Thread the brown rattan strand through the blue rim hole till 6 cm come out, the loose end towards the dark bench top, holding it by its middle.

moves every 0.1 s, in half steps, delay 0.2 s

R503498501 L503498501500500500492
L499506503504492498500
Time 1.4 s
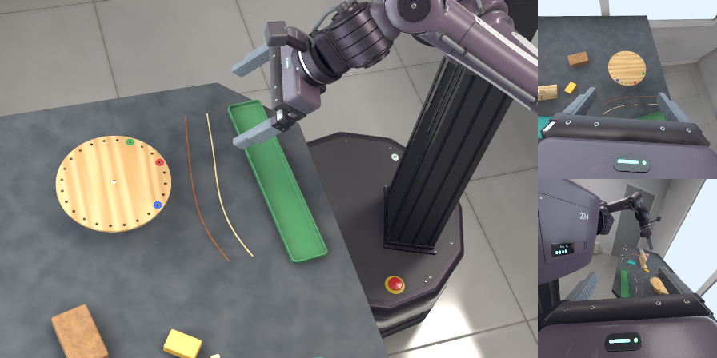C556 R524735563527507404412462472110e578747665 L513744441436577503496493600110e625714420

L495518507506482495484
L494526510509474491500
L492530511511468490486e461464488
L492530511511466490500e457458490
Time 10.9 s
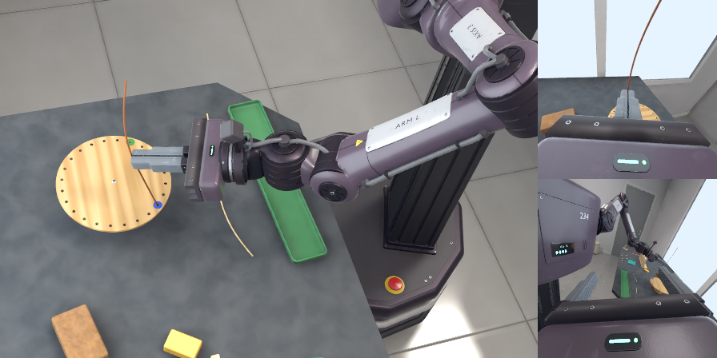C556 R524735563527507404412462472110e578747665 L478765430402521508506492600001e595694416

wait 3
L503496501
hold
L504496503
hold
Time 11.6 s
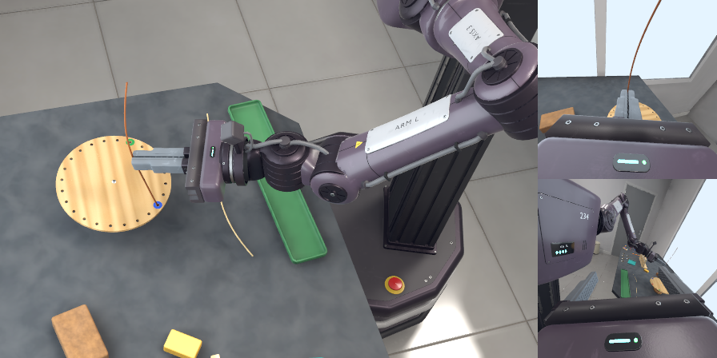C556 R524735563527507404412462472110e578747665 L478765431402521507506492600001e595694416

hold
L504508500
L505520502
L504528504498502496500
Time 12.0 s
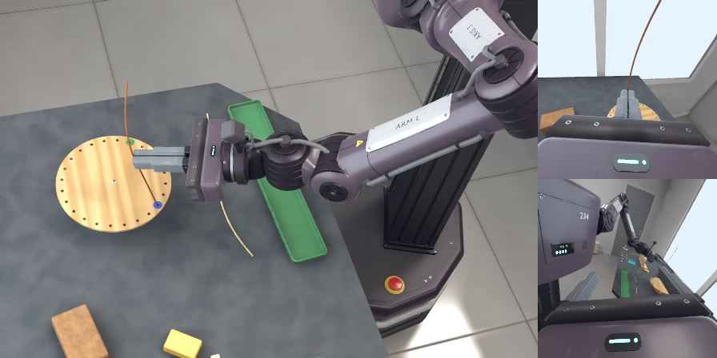C556 R524735563527507404412462472110e578747665 L478765431402521507506492600001e595694416

L503532505495502494500
L499534512490504489500
L496534515487504484500
L498534514488504481500
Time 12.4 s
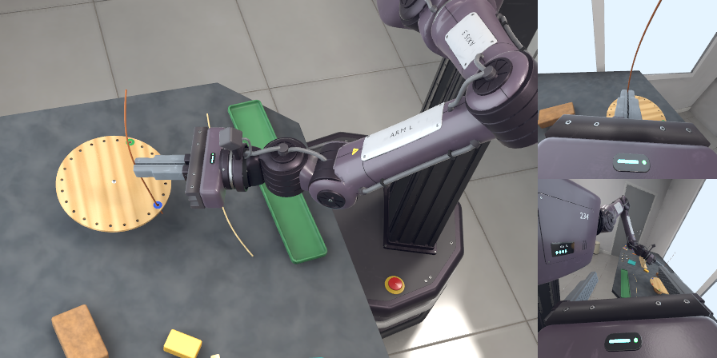C556 R524735563527507404412462472110e578747665 L479772431403524508507495600001e593697414

L502532513489504483500
L504526509493504490500
L507520505496502496500
L505512502498502496500
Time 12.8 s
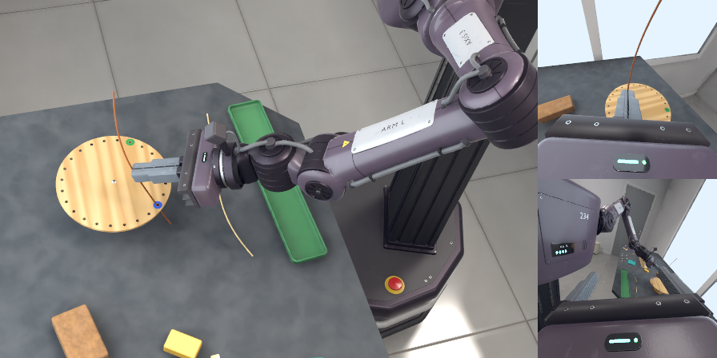C556 R524735563527507404412462472110e578747665 L478779434407537508510503599001e591697414

hold
hold
L504500500500498500523
hold
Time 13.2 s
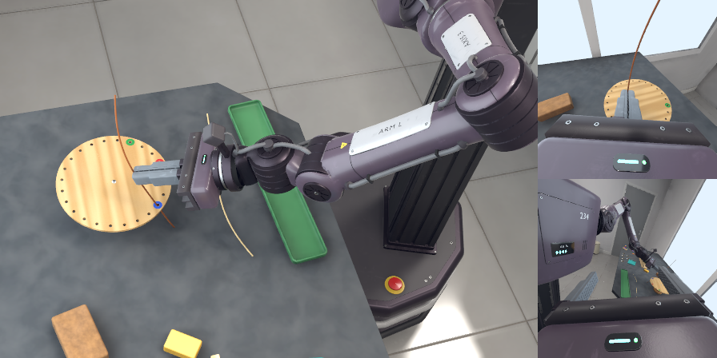C556 R524735563527507404412462472110e578747665 L478782435408538509511503599001e590698414

hold
hold
hold
hold
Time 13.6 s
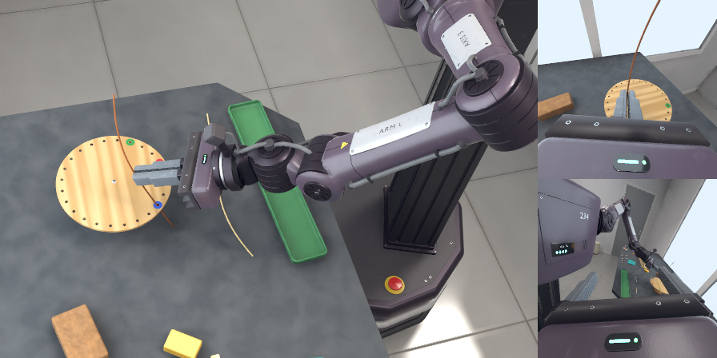C556 R524735563527507404412462472110e578747665 L479782435408538508511503599010e590698414

L505496502499500498531
L524490499498500492500
L546482497497500486531
L557478498498502479500
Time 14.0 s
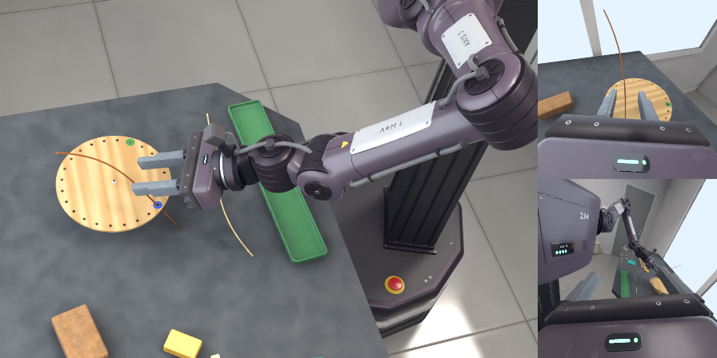C556 R524735563527507404412462472110e578747665 L479782434409540508511503599045e590697414

L557480498499502471516
L555482497497500468500
L555482497496500466514e533442557
L555480497497500468500e541460551
